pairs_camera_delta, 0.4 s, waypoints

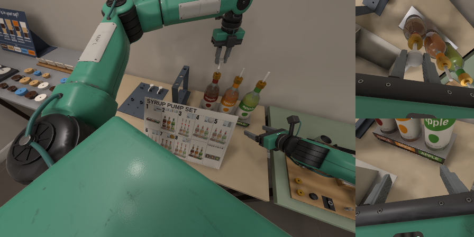R 365 56 592, -22 -24 95, 96 -22 16, 90. L 196 -265 578, 1 58 81, 99 -13 8, 28. Base. Head 35 54. Camera 687, 0 -58 -81

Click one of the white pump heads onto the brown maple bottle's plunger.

R: position x=+0 y=+0 z=+0 | L: position x=+1 y=+8 z=+12 rotation rx=-0.1 ry=-0.1 rz=+0.1 grip=-10 | base forward=+0 left=+0 turn_left=+0.0
